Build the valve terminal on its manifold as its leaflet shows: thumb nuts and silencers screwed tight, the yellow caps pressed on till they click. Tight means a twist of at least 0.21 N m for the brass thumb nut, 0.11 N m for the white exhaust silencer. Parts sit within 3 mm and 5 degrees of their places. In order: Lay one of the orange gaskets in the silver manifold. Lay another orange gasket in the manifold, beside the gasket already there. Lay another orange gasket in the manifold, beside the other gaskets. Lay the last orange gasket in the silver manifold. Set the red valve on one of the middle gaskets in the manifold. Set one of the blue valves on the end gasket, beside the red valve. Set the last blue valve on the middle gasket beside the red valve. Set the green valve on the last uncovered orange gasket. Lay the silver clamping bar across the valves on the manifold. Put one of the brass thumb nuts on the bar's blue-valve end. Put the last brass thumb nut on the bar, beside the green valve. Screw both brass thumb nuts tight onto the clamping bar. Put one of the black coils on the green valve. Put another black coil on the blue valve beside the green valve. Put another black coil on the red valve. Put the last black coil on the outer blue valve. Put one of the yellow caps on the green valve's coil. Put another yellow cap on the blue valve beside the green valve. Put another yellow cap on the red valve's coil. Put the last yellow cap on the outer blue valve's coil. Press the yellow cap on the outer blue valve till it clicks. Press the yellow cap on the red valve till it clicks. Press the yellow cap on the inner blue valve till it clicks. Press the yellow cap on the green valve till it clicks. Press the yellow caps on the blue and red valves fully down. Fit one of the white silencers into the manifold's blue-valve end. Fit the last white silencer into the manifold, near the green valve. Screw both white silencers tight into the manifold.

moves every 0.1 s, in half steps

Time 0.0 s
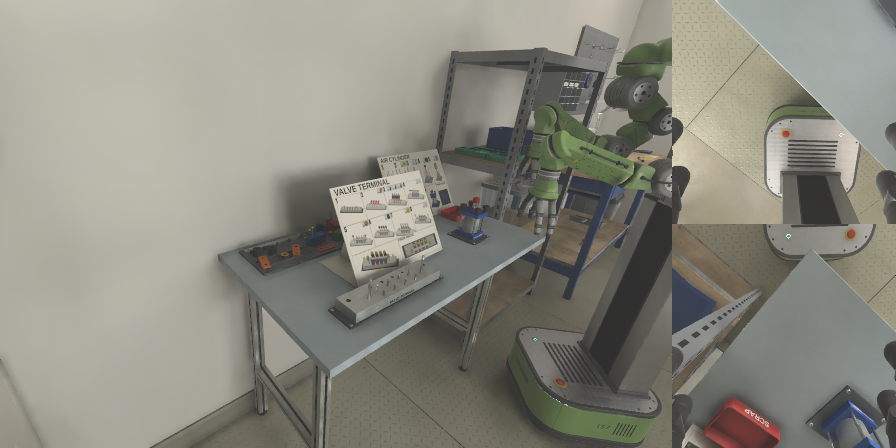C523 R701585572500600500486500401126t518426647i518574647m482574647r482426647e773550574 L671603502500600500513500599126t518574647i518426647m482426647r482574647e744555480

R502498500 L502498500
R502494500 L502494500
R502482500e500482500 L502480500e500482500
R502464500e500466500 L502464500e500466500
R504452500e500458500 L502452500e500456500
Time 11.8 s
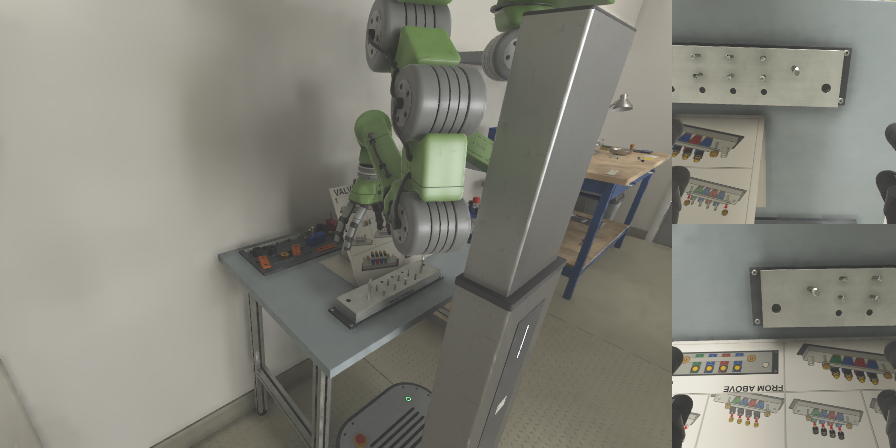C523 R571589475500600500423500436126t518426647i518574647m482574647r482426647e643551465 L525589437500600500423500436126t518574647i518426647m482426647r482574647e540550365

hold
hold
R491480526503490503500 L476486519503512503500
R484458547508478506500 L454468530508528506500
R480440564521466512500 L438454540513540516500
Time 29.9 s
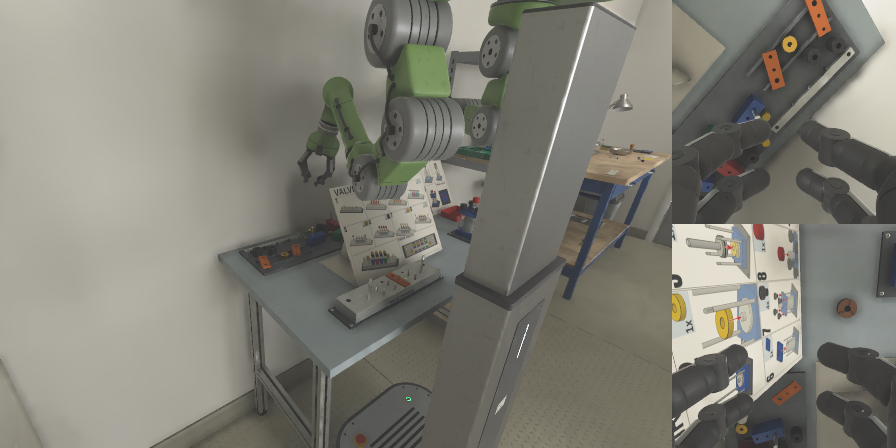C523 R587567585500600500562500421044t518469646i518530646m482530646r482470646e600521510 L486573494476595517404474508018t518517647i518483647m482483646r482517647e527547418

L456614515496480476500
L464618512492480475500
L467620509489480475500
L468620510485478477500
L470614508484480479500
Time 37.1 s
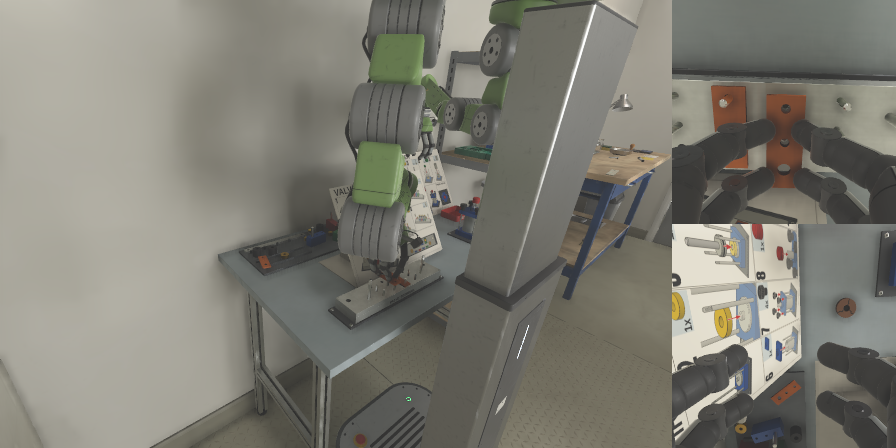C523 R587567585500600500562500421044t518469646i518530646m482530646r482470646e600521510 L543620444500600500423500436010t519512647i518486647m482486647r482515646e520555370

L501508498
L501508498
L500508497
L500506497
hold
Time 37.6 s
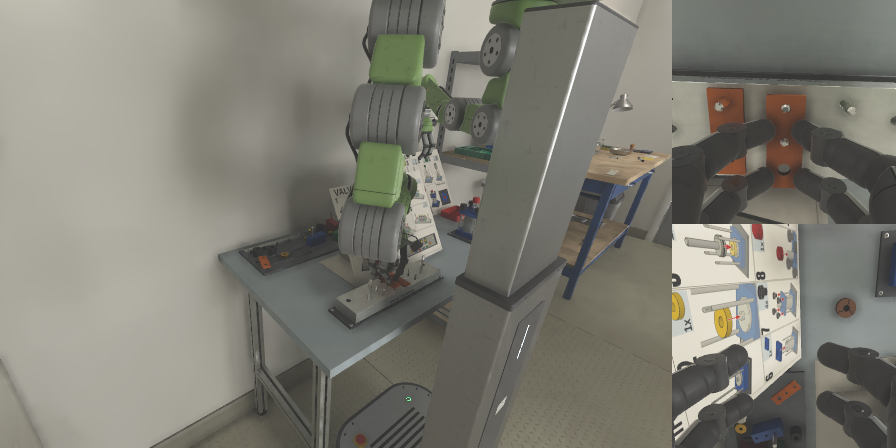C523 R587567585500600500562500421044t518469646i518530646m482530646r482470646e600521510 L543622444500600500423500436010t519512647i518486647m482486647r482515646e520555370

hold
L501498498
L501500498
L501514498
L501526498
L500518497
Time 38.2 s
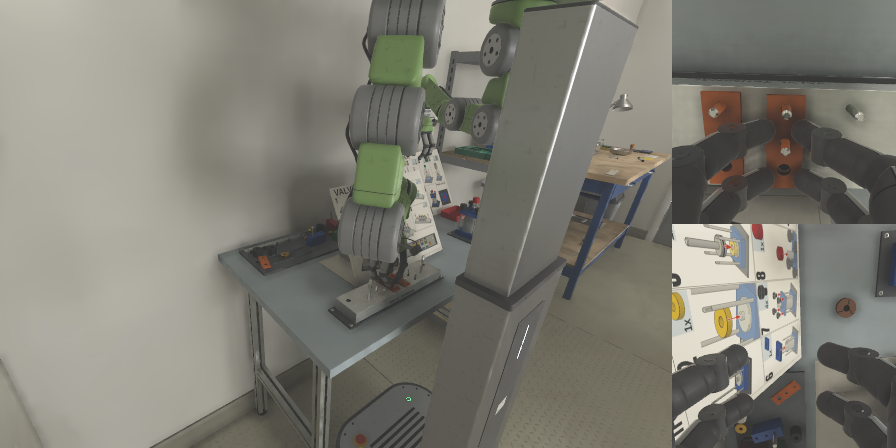C523 R587567585500600500562500421044t518469646i518530646m482530646r482470646e600521510 L543626444500600500423500436010t519512647i518486647m482486647r482515646e520556370

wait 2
Li500515494r500486495
L500500497t500494497i500511496m500509496r500490496
Lt500501499i500502499m500502499r500497499
Lt500506500i500496500m500497500r500503500
Lt500506500i500495500m500496500r500504500
Lm500495500
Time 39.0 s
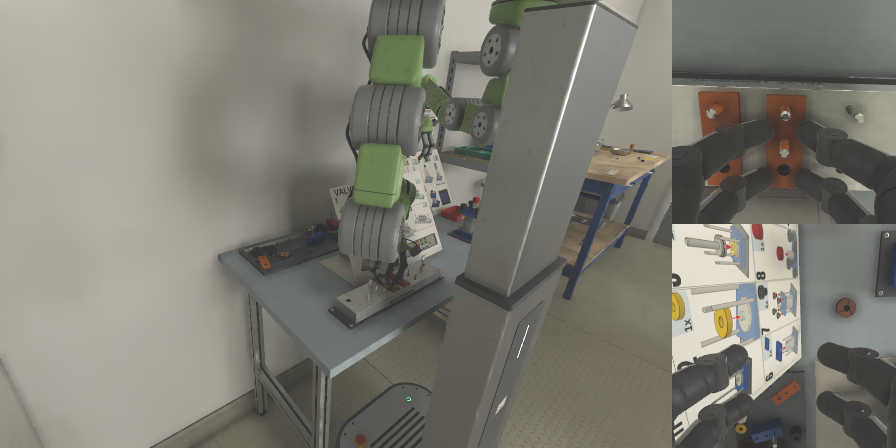C523 R587567585500600500562500421044t518469646i518530646m482530646r482470646e600521510 L543626444500600500423500436016t519516646i518484647m482484646r482516646e520556370

L501498498m500497500r500502500
Li500499500m500499500
L497484500500504500500t500505500i500495500m500495500r500505500
L489458504500510500500t500511500i500489500m500489500r500511500
L473436511498524499500t500516500i500485500m500484500r500516500
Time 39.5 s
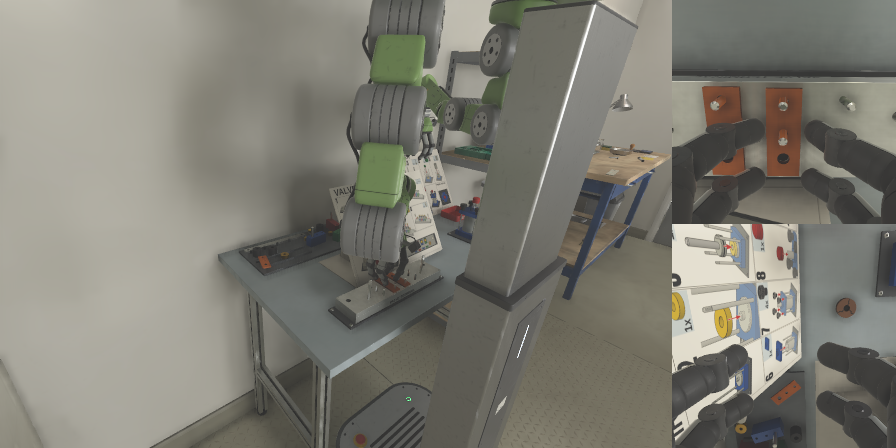C523 R587567585500600500562500421044t518469646i518530646m482530646r482470646e600521510 L542622444500600500421501439029t519523647i518478647m482478646r482522647e521555370

L452420520496544499500t500518500i500482500m500482500r500518500
L437408528496556502500t500513500i500486500m500486500r500514500
L430406530501562508500
L429406532504566514500
L427406531503566518500e519470542
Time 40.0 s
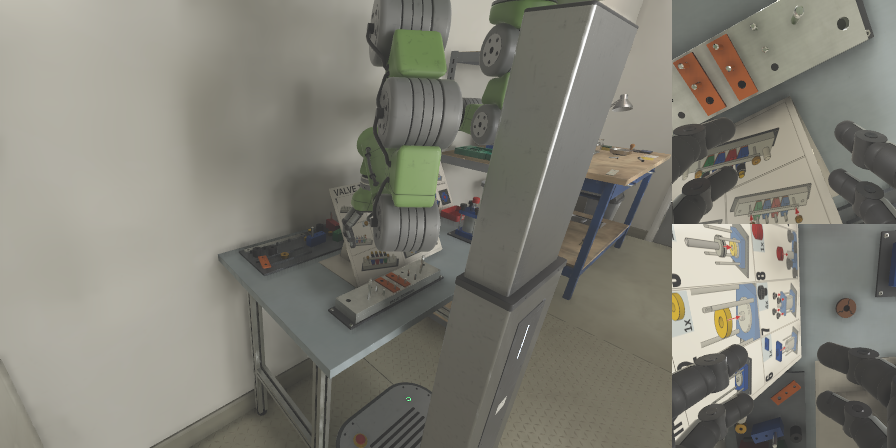C523 R587567585500600500562500421044t518469646i518530646m482530646r482470646e600521510 L525597452497600501401497486065t519541647i518460647m482460647r482540647e534554377

L425408534500566518500e513458550
L419412537495568519500
L414422543490568518500
L409432549486570514500
L401448556483570511500
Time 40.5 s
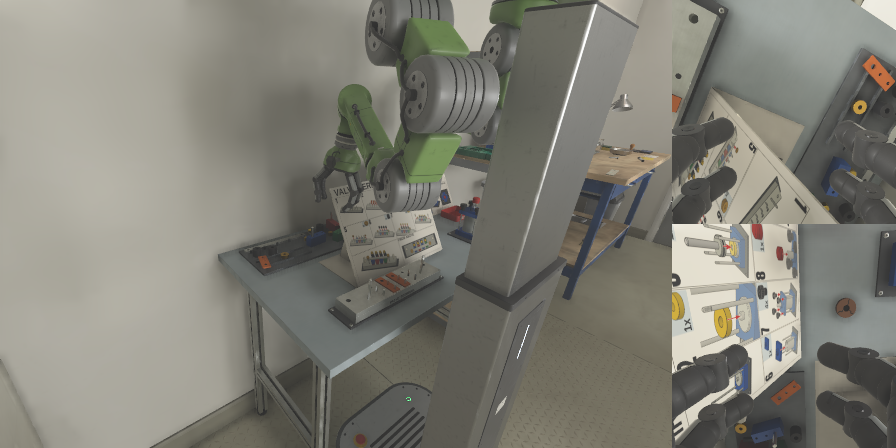C523 R587567585500600500562500421044t518469646i518530646m482530646r482470646e600521510 L505577462485599502411486542065t519541647i518459647m482459647r482541647e535541395

L397470560485568511500
L396498556488560511500
L396530546489552509500
L401558531491542505500
L411578516490530497500
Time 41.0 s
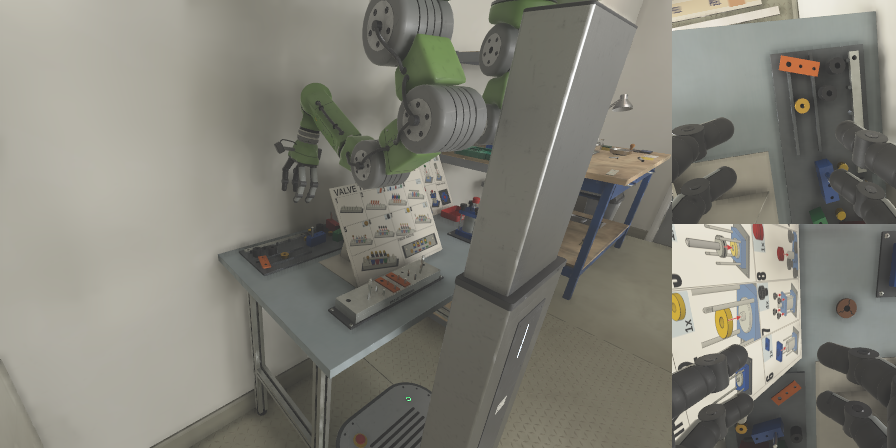C523 R587567585500600500562500421044t518469646i518530646m482530646r482470646e600521510 L477576477479598498448491585066t519541647i518459647m482459647r482541647e526540416

L419594503490518494500
L429602495491510495500
L437604489
L442604485499502502500
L450594484
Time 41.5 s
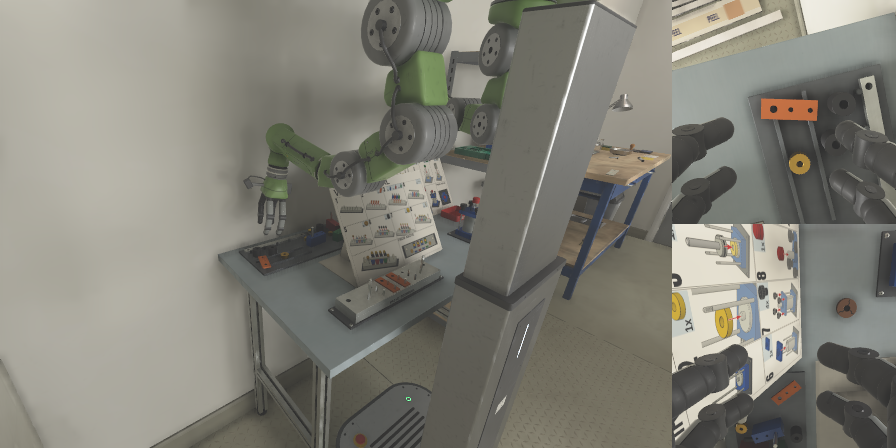C523 R587567585500600500562500421044t518469646i518530646m482530646r482470646e600521510 L455606476484598491459502591066t519541647i518459647m482459647r482541647e516547424

L461576488503500503500
L475548492
L490520494
L500504497
hold
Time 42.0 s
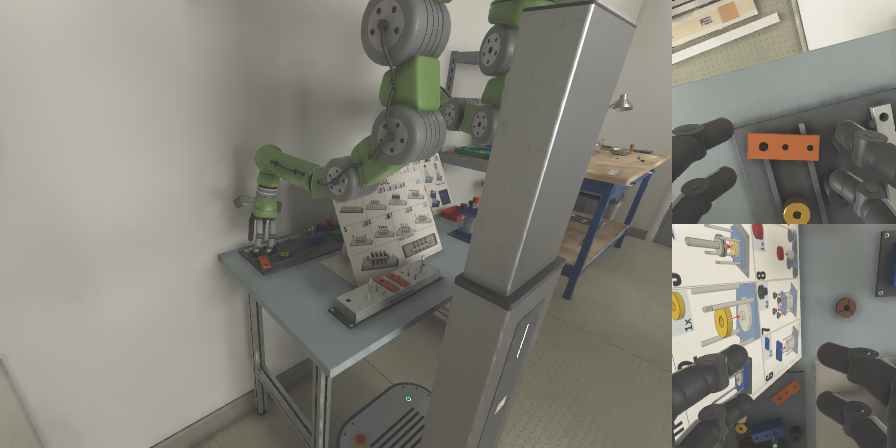C523 R587567585500600500562500421044t518469646i518530646m482530646r482470646e600521510 L449617475483598492459501591066t519541647i518459647m482459647r482541647e514550425

hold
hold
L500522497501500498500
L500544497
L500548497
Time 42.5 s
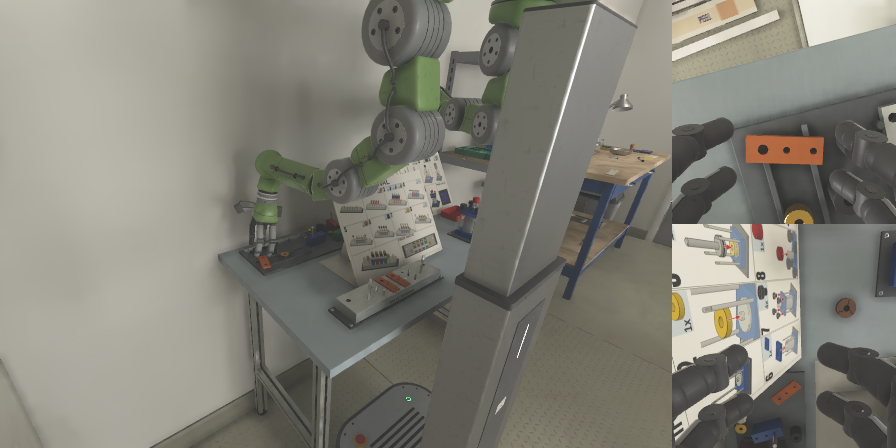C523 R587567585500600500562500421044t518469646i518530646m482530646r482470646e600521510 L449622474484598492459501591066t519541647i518459647m482459647r482541647e513551425

L500542500
L501532498
L503522497
L501510498
L501502498
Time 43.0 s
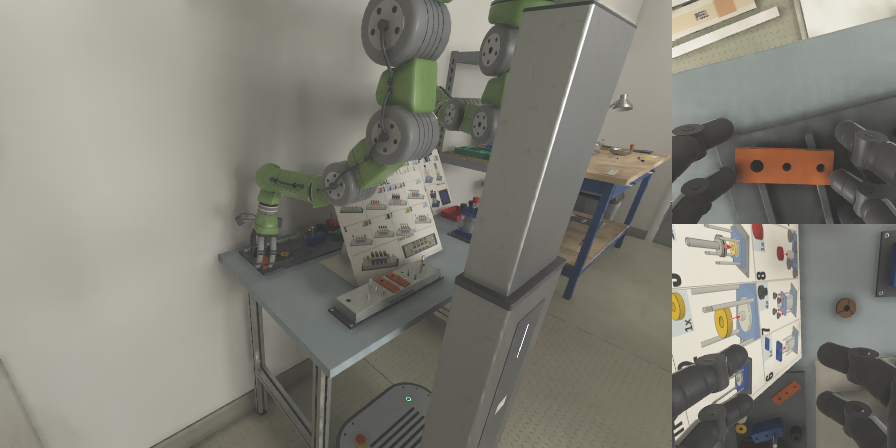C523 R587567585500600500562500421044t518469646i518530646m482530646r482470646e600521510 L449630475484598492459500591066t519541647i518459647m482459647r482541647e512552426

hold
hold
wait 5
Lt500495500i500505500m500505500r500495500
L500498497
Lt500495500m500505500r500495500
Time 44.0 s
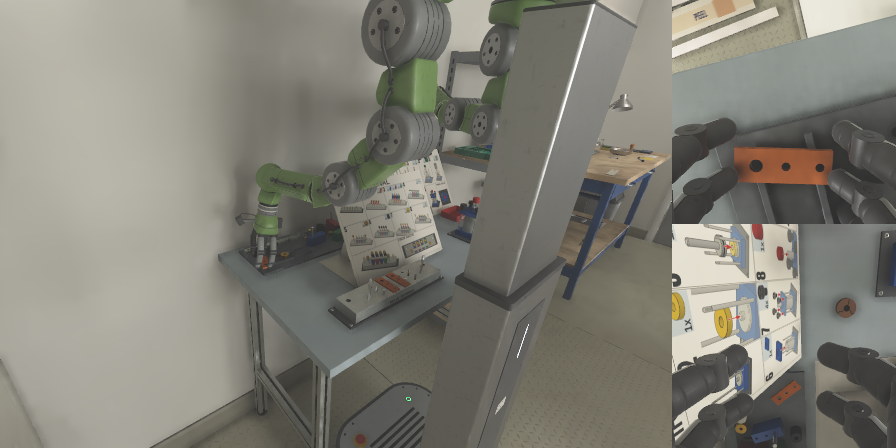C523 R587567585500600500562500421044t518469646i518530646m482530646r482470646e600521510 L449630475484598493459500591059t519537647i518462647m482461647r482538647e513552426

Lt500498500
Lt500494499i500508499m500509499r500491499
Lt500491499i500514498m500514498r500486498
L501500498t500490498i500515497m500515497r500485497
L501498498t500503500i500496500m500501500r500499500
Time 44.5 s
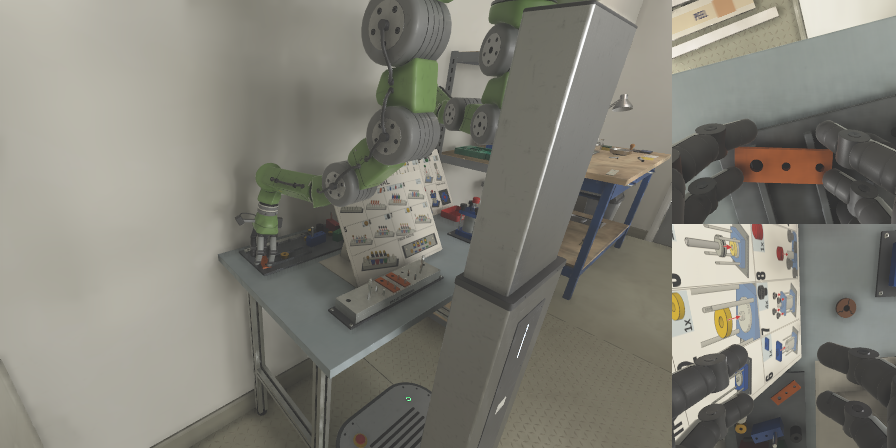C523 R587567585500600500562500421044t518469646i518530646m482530646r482470646e600521510 L449630475484598493459500591037t519528646i518475645m482464646r482536647e513552426

L504484498t500507501m500502500r500498500
L506460500
L517434504
L532410509
L544394510m500503500
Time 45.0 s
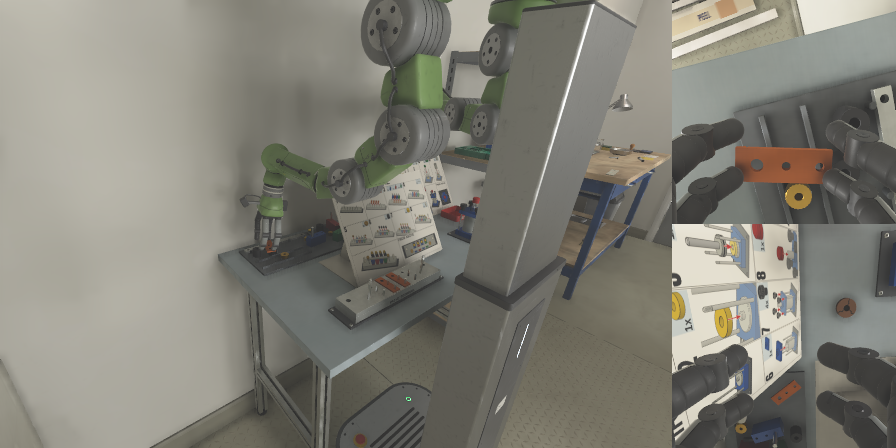C523 R587567585500600500562500421044t518469646i518530646m482530646r482470646e600521510 L454614476483598493459499591053t519535647i518466646m482464647r482536647e516550423

L549386513r500497500e517462496
L554382514501500498500
L554382514503502500500m500503500
L558384512506504505500
L563388509511510509500r500496499
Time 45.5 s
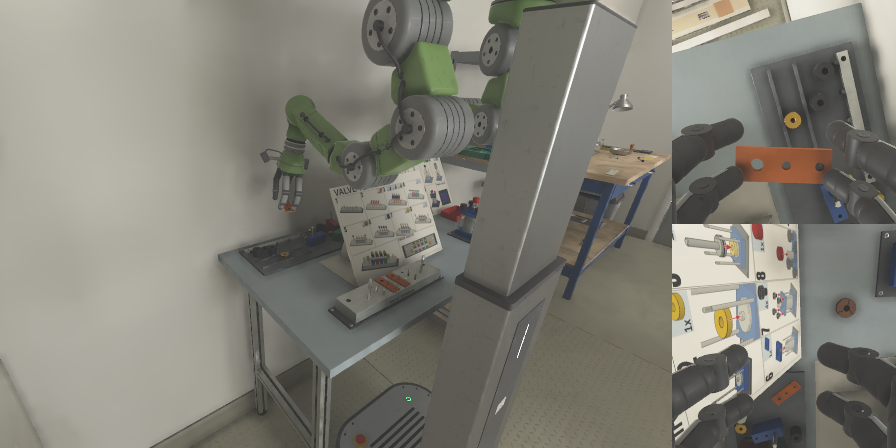C523 R587567585500600500562500421044t518469646i518530646m482530646r482470646e600521510 L469582480479598499462493592053t519535647i518466646m482464647r482536647e522541420

L575398500509522511500m500504499
L589408494505534509500e532478462
L601428485499550507500e529492456
L611452476494570508500m500505499e528498442
Re499500502 L618480468489584507500r500495499e521508431
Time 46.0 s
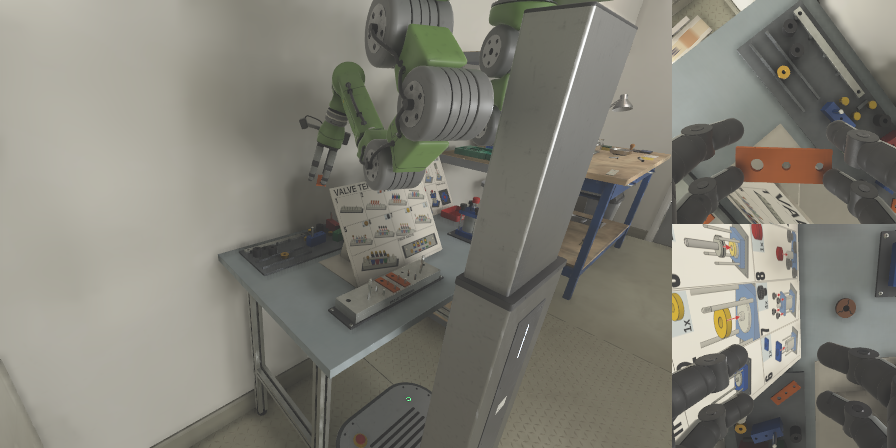C523 R587567585500600500562500421044t518469646i518530646m482530646r482470646e600521510 L496562477473595513510490599053t519535647i518466646m482464647r482536647e532537406

L616508464486590504500
L612532463486594501500
L606548464484598500500m500506499
L599562466484598497500r500494499
L594574469485598493500r500494500
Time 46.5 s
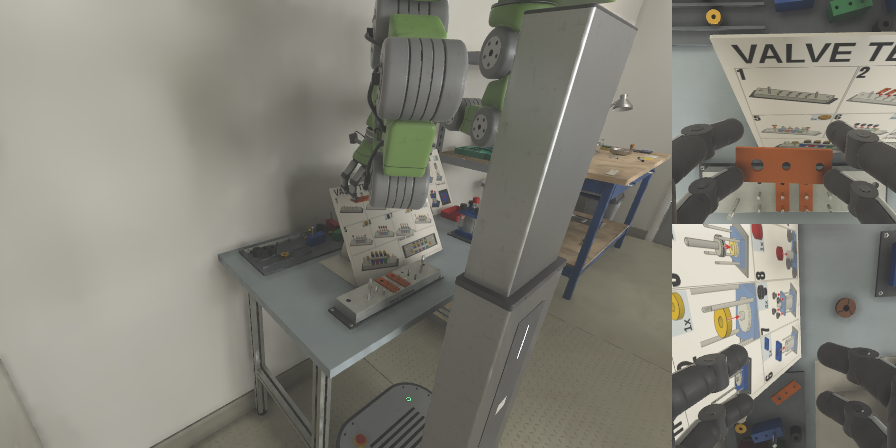C523 R587567585500600500562500421044t518469646i518530646m482530646r482470646e600521511 L525573469486597519584502554053t519535647i518466646m482464647r482536646e531540386

L591584472486598491500
L587590474491598495500r500493499
L584594474497596497500m500506499r500493499
L583596473500596497500m500507499
L583596473501594496500r500493499
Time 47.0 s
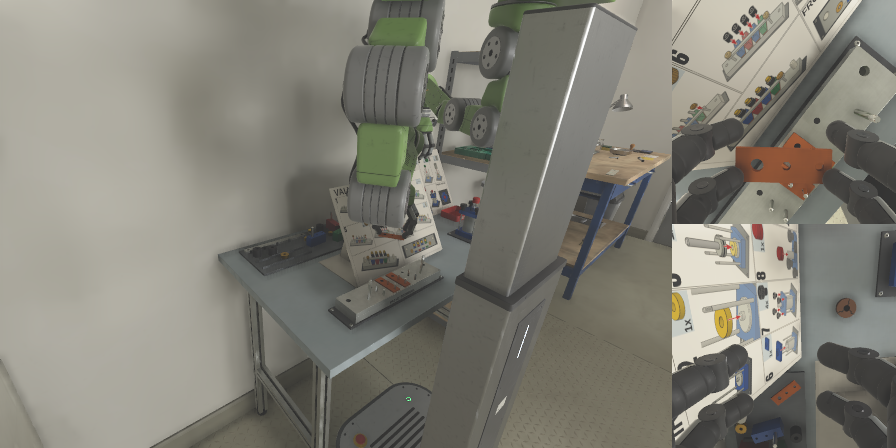C523 R587567585500600500562500421044t518469646i518530646m482530646r482470646e600521510 L549599462504599516594501466053t519535647i518466646m482464647r482536647e523545380

L582596474501592496500r500492499
L568586478500578497500
L547574485500554497500m500508499
L526552491501530496500
L509524495503512497500
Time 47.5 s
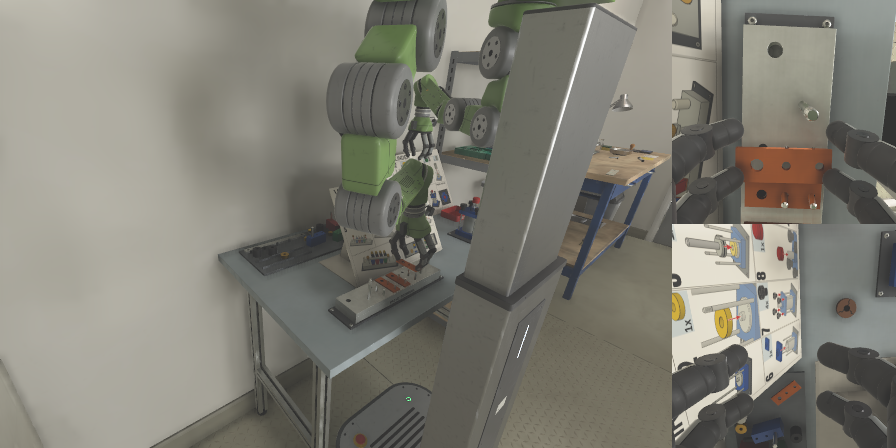C523 R587567585500600500562500421044t518469646i518530646m482530646r482470646e600521510 L562617459513599511565500424053t519535647i518466646m482464647r482536647e519550383

L503506497501504498500
L501500496m500509499r500491498
hold
L501504498
L500510500
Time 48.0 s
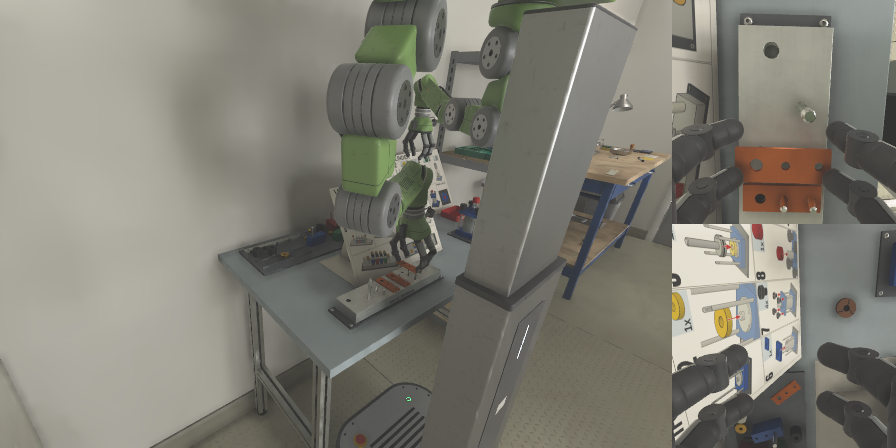C523 R587567585500600500562500421044t518469646i518530646m482530646r482470646e600521510 L563618458513598511564500423053t519535647i518466646m482464647r482535647e519550383

L500512500m500510499
L500508497r500491499
L500506497
L500508497m500511498r500490498
L500506497
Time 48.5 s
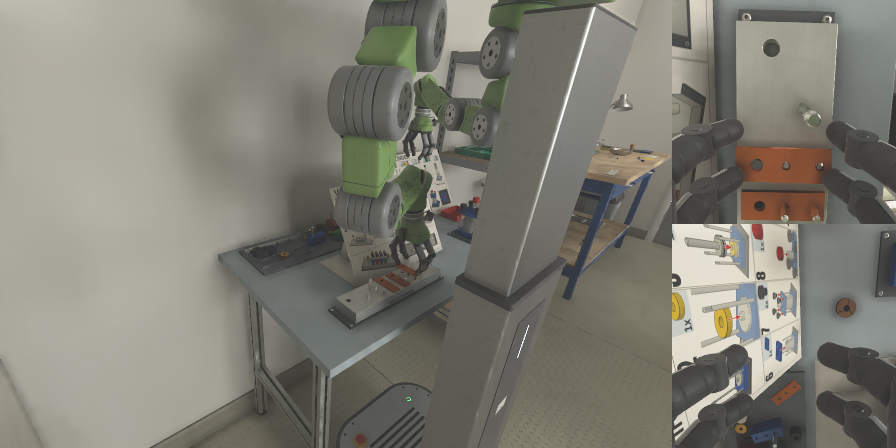C523 R587567585500600500562500421044t518469646i518530646m482530646r482470646e600521510 L562621459514598511564500423053t519535647i518466646m482464647r482536647e519551383

hold
L501500498m500511498
Lr500489498
hold
L500500497
L500508497m500512497
L500522497r500488498
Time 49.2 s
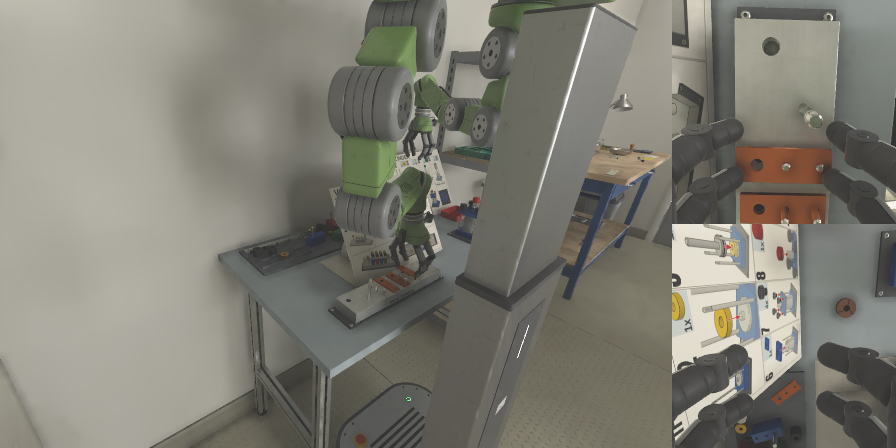C523 R587567585500600500562500421044t518469646i518530646m482530646r482470646e600521510 L562623458513598511564500423053t519535647i518466646m482464647r482536647e519551383

L501522498
L501512498
hold
Lm500513498
Lr500487498
Lt500506500i500494500m500506498r500494498
L500500497500498500500t500507500i500492500m500504499r500496499
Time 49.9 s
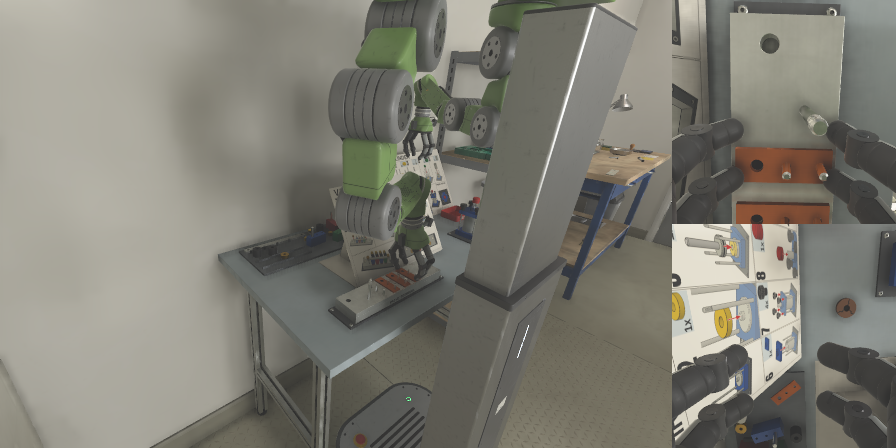C523 R587567585500600500562500421044t518469646i518530646m482530646r482470646e600521510 L563625459513598511564500423055t519536647i518465646m482464646r482536647e519552384

L500498497m500503499r500497499
Lm500502499r500498499
L501498498500502500500m500501500r500499500
L501498498m500499500r500501500
Lm500498500r500502500
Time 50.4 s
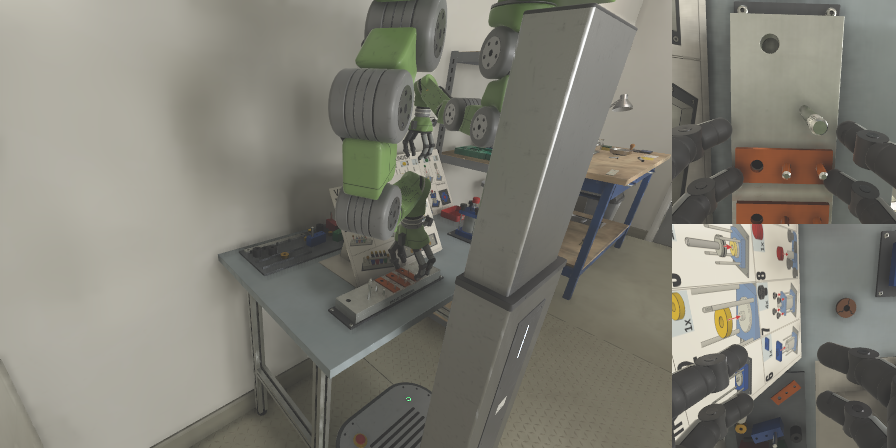C523 R587567585500600500562500421044t518469646i518530646m482530646r482470646e600521510 L563625459514598511564500423067t519541647i518458646m482464646r482536646e519552384

Lm500496500r500504500
Lm500495500r500505500
Lm500495501
hold
hold
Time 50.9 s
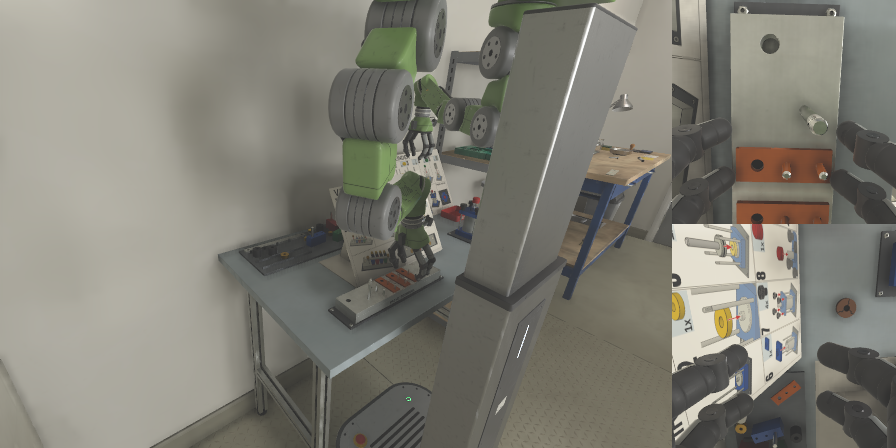C523 R587567585500600500562500421044t518469646i518530646m482530646r482470646e600521510 L563625459514598511564500423067t519542647i518458646m482458647r482541646e519552384

hold
R483522483501532498500t500494500i500507500m500506500r500493500 L494468498500494500500
R464546468504564495500t500490500i500511500m500511500r500489500e495522488 L486436498500484500500e497494487
R455560457505582491500e493506481 L463416498499458502500e501500477
R449566452503594490500e490498478 L436406496497432503500e509502474
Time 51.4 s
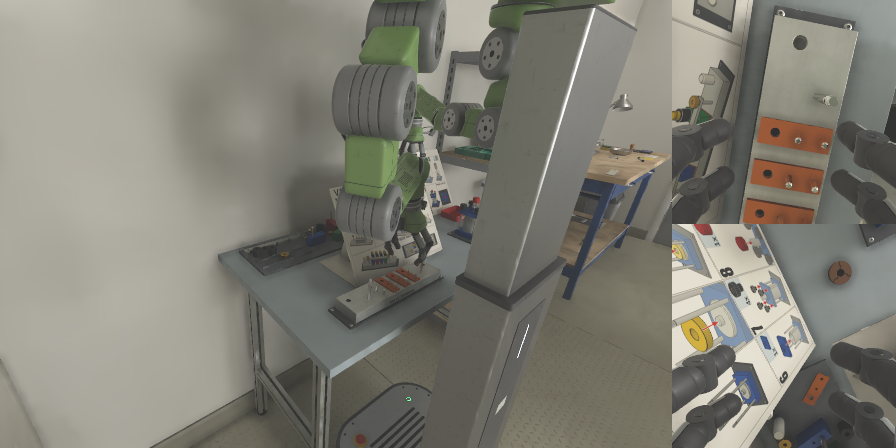C523 R579578578506600500517499401063t518460646i518539646m482539646r482461646e598524505 L556610459510599513580500440068t519542647i518458646m482458647r482541646e519551380

R446570449502598488500e490496484 L420402499500416506500e515502476
R446570452501598490500e488494490 L413402501504406508500e518502484
R446572455498600490500 L412404499512402510500
R448572456495600491500 L415404499521404512500
R451572456494600492500e488524505 L413404501522404508500e515490494
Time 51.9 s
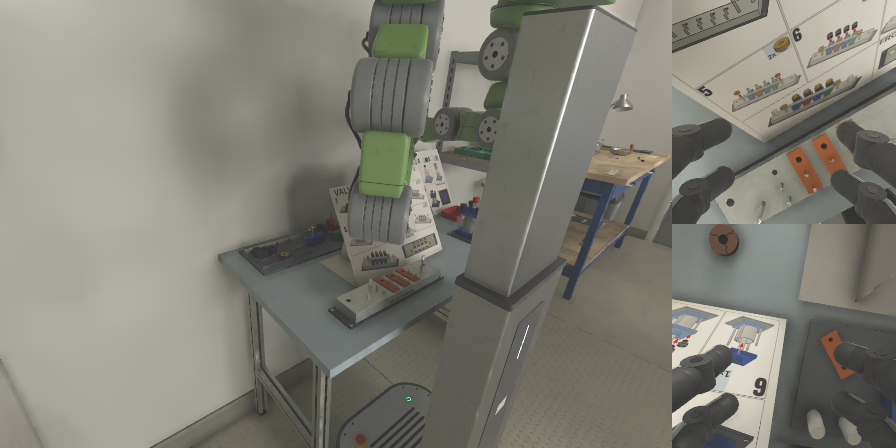C523 R565598565512599489430500429065t518460646i518540646m482541646r482460646e591527503 L532583459488596525597506523068t519542647i518458646m482458647r482541646e523549373

R449570455492600494500 L411404501523404501500
R449570455490600497500 L410408505524404494500
R452568455490596499500 L409414509525404489500
R458564460492588501500 L404422518523404485500
R464552468493574502500 L402432527521404478500
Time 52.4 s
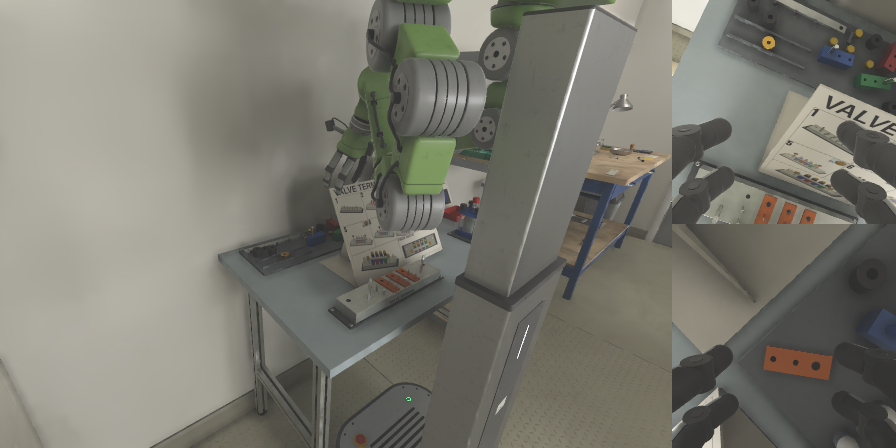C523 R551617553499596474400502509065t518459646i518541646m482541646r482460646e588538505 L506560462475593527541485590068t519542647i518458646m482458647r482541646e536548382

R481528482497544503500 L398446540519406474500
R495508493e508512491 L392458551517408470500e475466614
Re508562491 L387476557519414474500e458470600
Re504558493 L381490552522420480500e447484586
Re505560494 L375496531517436483500e442486569
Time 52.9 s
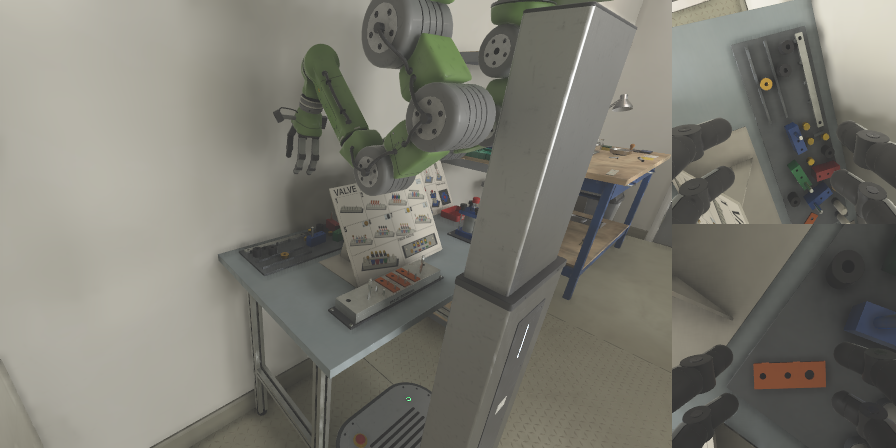C523 R549619552495596473402501522065t518459646i518541646m482541646r482460646e589541503 L476554476479595524459469586068t519542647i518458646m482458647r482541646e529541410

L370496509510452485500e433482558
R501498498500500500500 L368496486505468488500
L371496470501480493500
L374498457497490495500
L375498450495496496500
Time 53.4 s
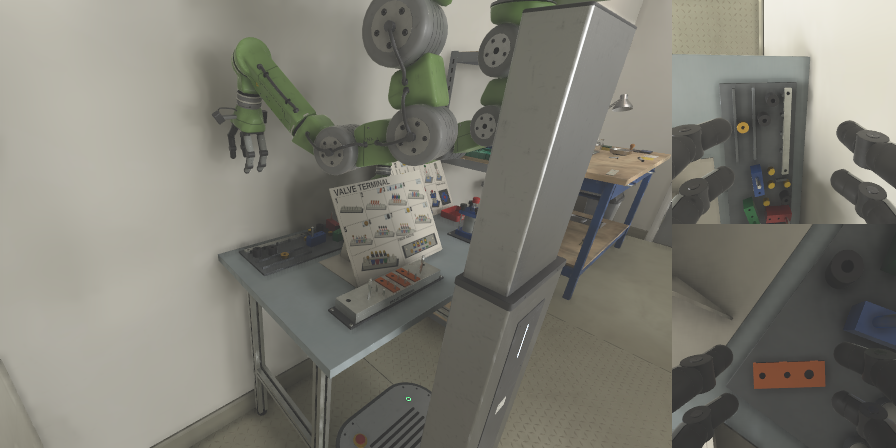C523 R549619552495596473402500522065t518459646i518541646m482541646r482460646e589541503 L440554470485597520438475574068t519542647i518458646m482458647r482541646e508534422

L377496447494498498500
L377496447493500496500
L379498448488500493500
R501498498 L384498452482500487500
L401496459478500486500
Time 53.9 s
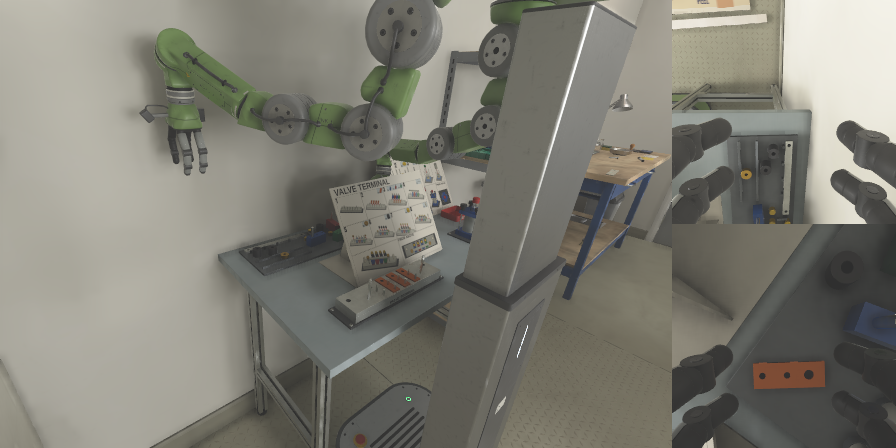C523 R549619552495596474402500522065t518459646i518541646m482541646r482460646e589541503 L408554456496600508436491576068t519542647i518458646m482458647r482541646e482520426

L426494470479500488500
L463494482487500494500
hold
L505496497500500503500
L506496500
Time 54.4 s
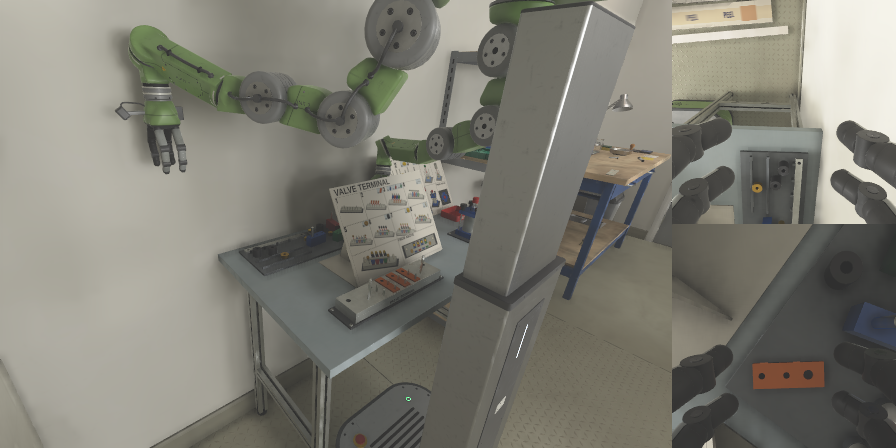C523 R549619552495596474402500522065t518459646i518541646m482541646r482460646e589541502 L400553453500600500435500576068t519542647i518458646m482458647r482541646e471510428

hold
hold
hold
hold
hold
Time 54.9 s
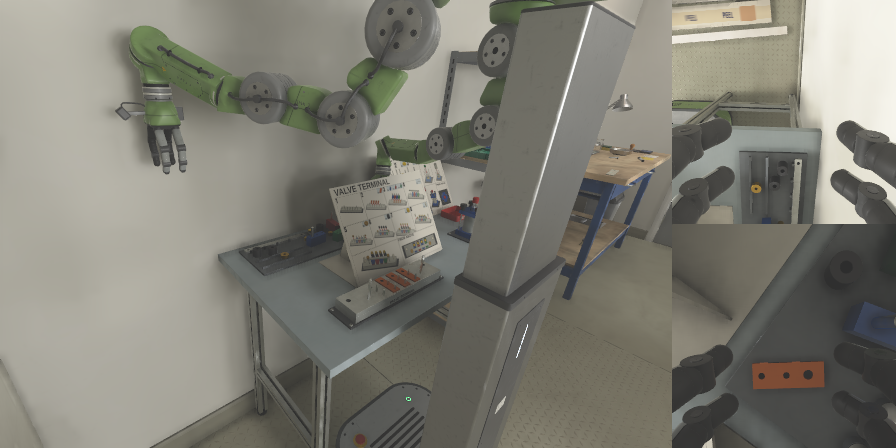C523 R549619552495596473402501522065t518459646i518541646m482541646r482460646e589541503 L400553453500600500436500576068t519542647i518458646m482458647r482541646e471511428

R504498498 L507496498
R506498500
L506496500
R503500500
hold
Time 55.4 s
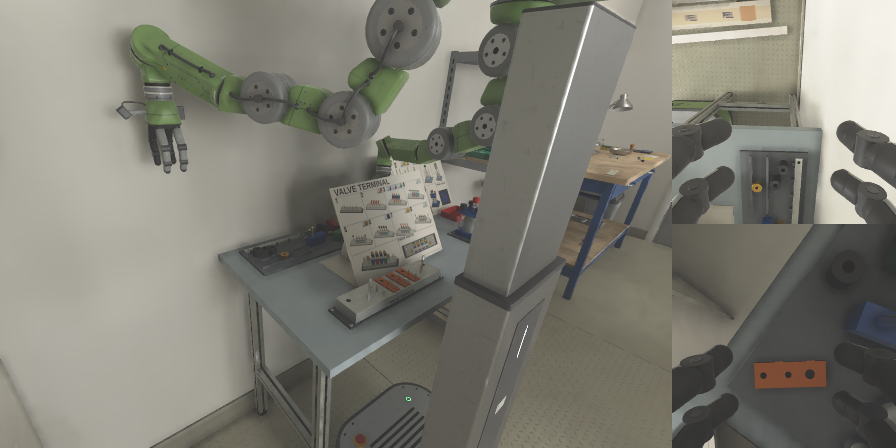C523 R550619552495596473402501522065t518459646i518541646m482541646r482460646e589541503 L401553453500600500436500576068t519542647i518458646m482458647r482541646e471510428

hold
hold
hold
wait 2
Re498488506
hold
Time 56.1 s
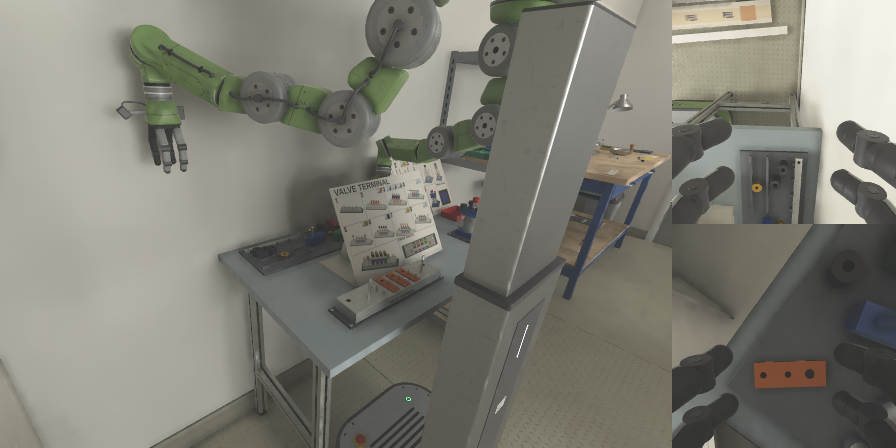C523 R550619552495596474402501522065t518459646i518541646m482541646r482460646e589540503 L401553453500600500436500576068t519542647i518458646m482458647r482541646e471510428

hold
hold
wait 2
Re496488507
hold
hold
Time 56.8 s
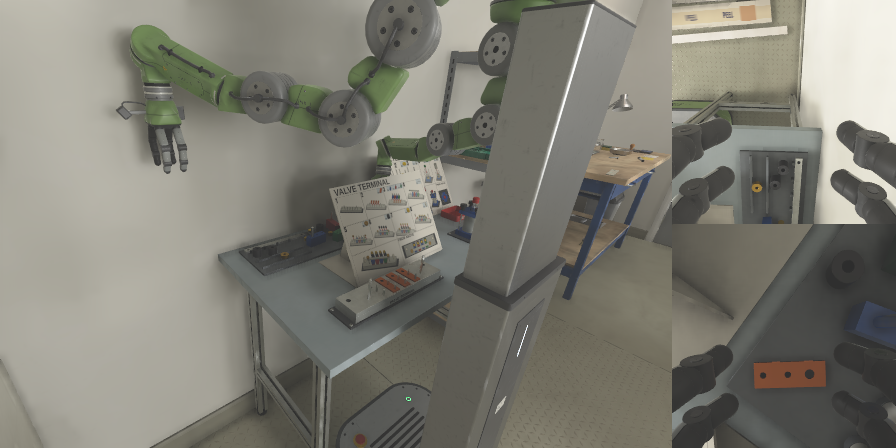C523 R549619552495596473402501522065t518459646i518541646m482541646r482460646e589538503 L401553453500600500436500576068t519542647i518458646m482458647r482541646e471510428

hold
R497520497508500499500
R490540497514498499500
R493548496
R498544499503500500500
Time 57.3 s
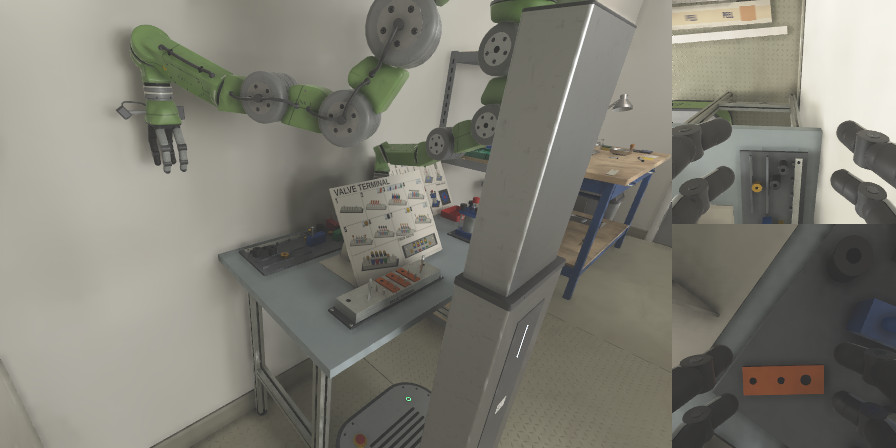C523 R548626552496598479402500521065t518459646i518541646m482541646r482460646e588542502 L401553453500600500436500576068t519542647i518458646m482458647r482541646e471510428

R503536500
R503524500
R503512500
hold
hold
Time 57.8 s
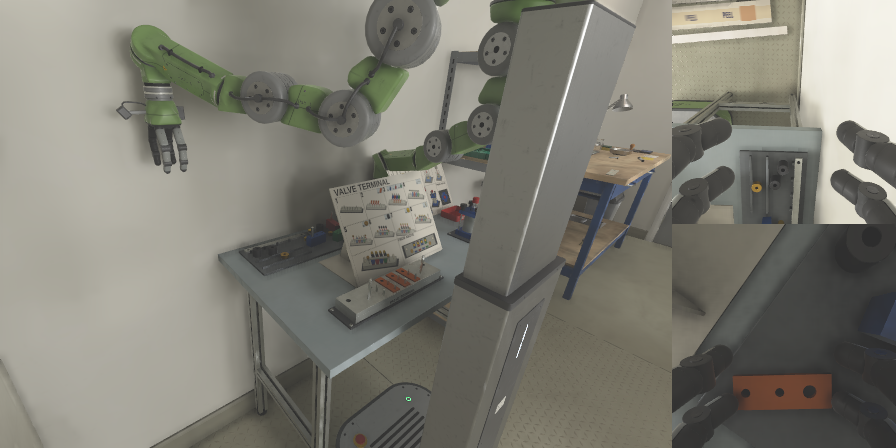C523 R548632552496598479402500521065t518459646i518541646m482541646r482459646e588543503 L401553453500600500436500576068t519542647i518458646m482458647r482541646e471510428

hold
Rt500503500i500497500m500497500r500503500
Rt500505500i500495500m500495500r500505500
Rt500505500
Rt500501500i500499500m500499500r500501500
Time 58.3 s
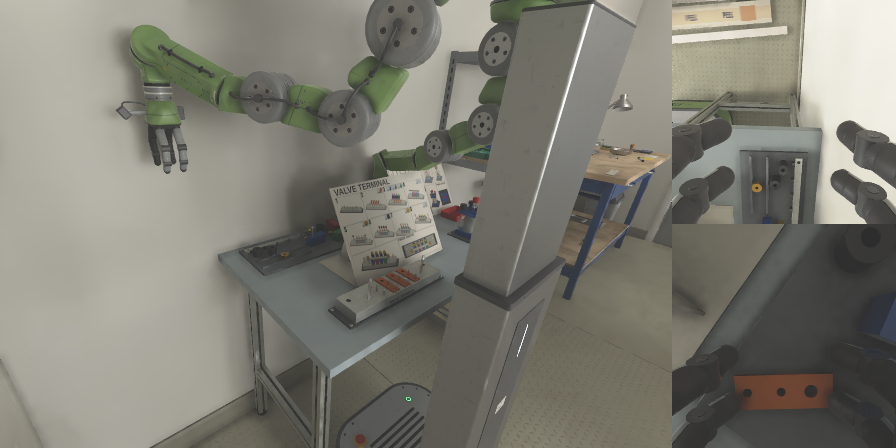C523 R548632552496598479402500521057t518464646i518536646m482537646r482463646e588543503 L401553453500600500436500576068t519542647i518458646m482458647r482541646e471510428

Rt500504500i500494500m500493500r500507500
Rt500508499i500488499m500488499r500512499
Rt500510499i500485498m500485498r500515498
Rt500499500i500502500m500499500r500502500
Rt500495501
Rm500498500
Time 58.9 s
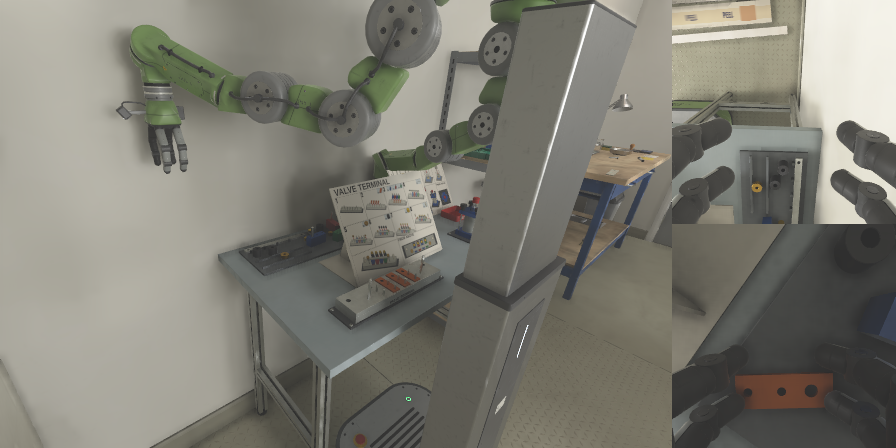C523 R548632552496598480402500521046t518468646i518530646m482536646r482464646e588543503 L401553453500600500436500576068t519542647i518458646m482458647r482541646e471510428

R503494497
R500474494r500503500
R494446492
R486416483m500497500e504472480
R479396469502500501500r500503500e504464470
